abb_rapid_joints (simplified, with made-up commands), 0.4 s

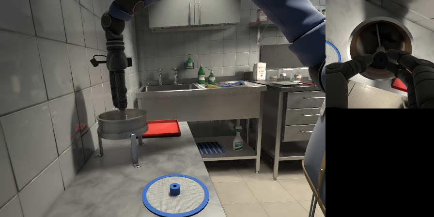R joints 145 6 -140 99 -40 48 -131, 755 7 1022, 0 0 -100, 65 -76 0, 27, tips 0 -26 176, 15 24 178, -15 24 178. Torso joints 487. Camera 345 583 1147, 39 -89 -22, -92 -39 -5
MoveAbsJ [145.3,6.1,-139.8,99.2,-40.5,47.8,-130.6], v10, fine, tool0;
g_MoveTo 27.4;
Set_thumb [0.0,-25.9,176.2];
Set_index [15.2,24.2,178.0];
Set_middle [-15.2,23.8,178.1];
Set_torso [487.2];

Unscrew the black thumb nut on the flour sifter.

MoveAbsJ [140.8,9.5,-131.9,97.9,-52.8,44.8,-90.9], v80, fine, tool0;
g_MoveTo 36.3;
Set_thumb [0.0,-29.3,176.1];
Set_index [15.2,29.2,178.0];
Set_middle [-15.2,28.9,178.1];
